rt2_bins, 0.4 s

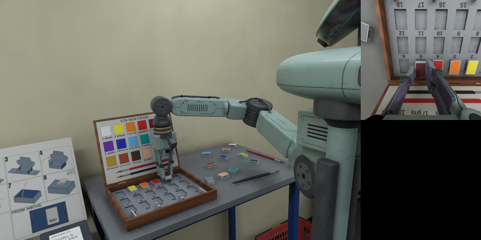R 656 272 51, -1 0 -100, -11 99 0, 24. Base. Camera -176 548 422, 90 -38 -20, -40 -92 -6

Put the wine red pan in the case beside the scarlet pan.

0 128 128 119 128 128 128 225 128 128 128
